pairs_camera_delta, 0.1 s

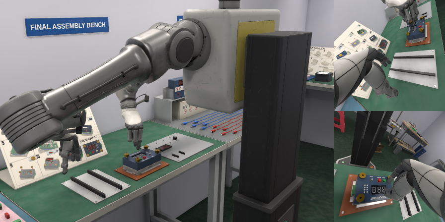R -120 136 1357, 0 96 28, 30 27 -92, 10, tips 15 31 133, 17 67 134, 7 47 79, -11 44 70. L -330 181 1172, 0 96 28, -3 28 -96, 84, tips 11 -1 133, 26 -101 135, 7 -101 135, -11 -43 71. Base. Camera 1418, 0 -96 -28

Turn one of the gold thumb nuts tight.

R: position x=-13 y=+3 z=-4 rotation rx=+0.3 ry=-22.9 rz=-6.9 grip=+4 thumb thumb_x=+0 thumb_y=-2 thumb_z=+1 index index_x=+0 index_y=+4 index_z=+1 middle middle_x=+0 middle_y=+0 middle_z=+2 ring ring_x=+0 ring_y=+0 ring_z=+0 | L: position x=+0 y=+0 z=+0 grip=+1 thumb thumb_x=+0 thumb_y=+0 thumb_z=+0 index index_x=+0 index_y=+0 index_z=+0 middle middle_x=+0 middle_y=+0 middle_z=+0 ring ring_x=+0 ring_y=+0 ring_z=+0 | base forward=+0 left=+0 turn_left=+0.0
